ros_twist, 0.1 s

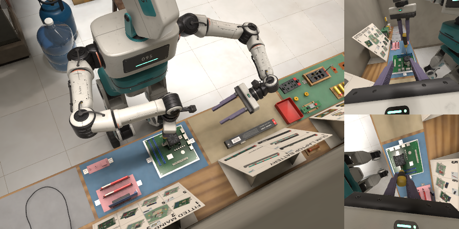R 409 -29 204, 0 -1 -100, 91 -42 0, 28. L 447 209 225, -1 -90 -43, -100 1 0, 58. Base. Camera 770 -302 1335, -34 27 -90, 46 89 9

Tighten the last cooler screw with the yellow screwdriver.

right_twist: {linear: {x: 0.000, y: 0.000, z: 0.000}, angular: {x: 0.00, y: -0.01, z: 2.00}}
right_gripper: {position: 0.000}
left_twist: {linear: {x: 0.000, y: 0.000, z: 0.000}, angular: {x: 0.00, y: 0.00, z: 0.00}}
left_gripper: {position: 0.058}
cmd_vel: {linear: {x: 0.000, y: 0.000}, angular: {z: 0.00}}
